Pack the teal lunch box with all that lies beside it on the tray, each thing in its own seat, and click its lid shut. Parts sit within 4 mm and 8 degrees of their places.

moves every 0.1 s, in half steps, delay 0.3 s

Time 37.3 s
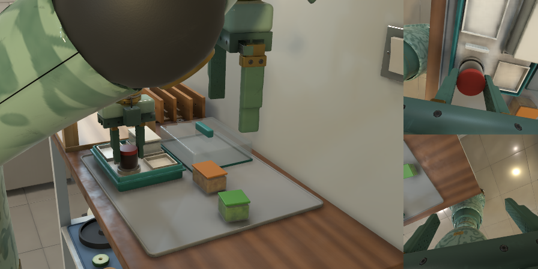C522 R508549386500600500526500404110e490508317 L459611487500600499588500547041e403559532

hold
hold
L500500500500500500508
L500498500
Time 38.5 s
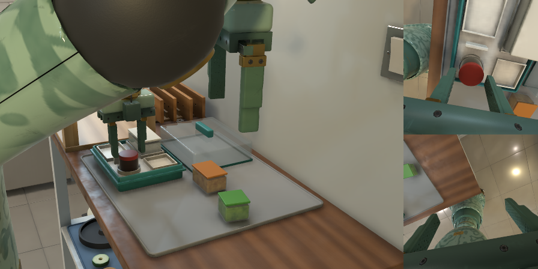C522 R508549386501600500526500404110e490508317 L460606486500600500588500547049e403558532

L586506449500510500500
L586512449498510499503
L585516448498510499500
L585516448501510498500
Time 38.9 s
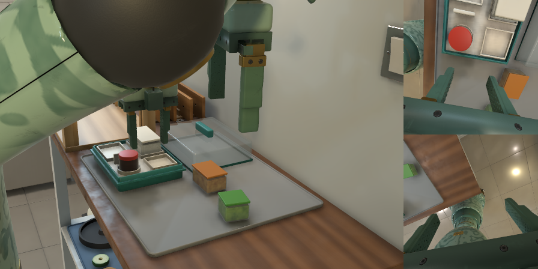C522 R508549386501600500526499404110e490508317 L474600478500600500590500543055e421557528

L585518448501508498500
L586518449499508497506e571526436
L583518449499510497500e564528432
L580520452499512497500
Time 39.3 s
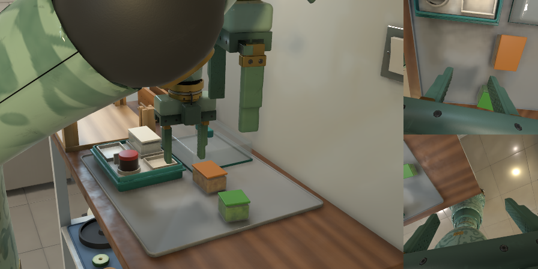C522 R508549386501600500526499404110e490508317 L493603467499600500593501536058e440561518

L563524462
L541524474
L519514489
hold
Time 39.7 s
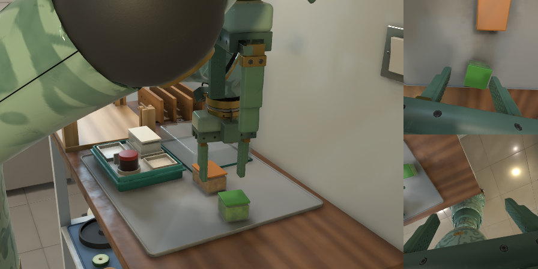C522 R508549386501600500526499404110e490508317 L511607456499600500596501529064e455565502

hold
hold
L500524500
L500548500
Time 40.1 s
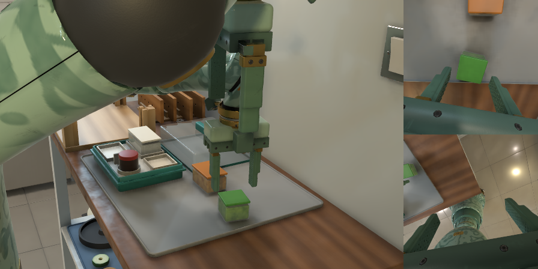C522 R508549386501600500526500404110e490508317 L514610454500600500596500529064e459567497

L500552500
L500542500
L500524500
L500508500
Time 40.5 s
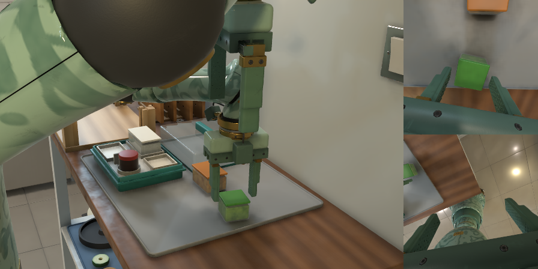C522 R508549386500600500526500404110e490508317 L514617454500600500596500529064e458571497

hold
L498498499500500500482
hold
hold
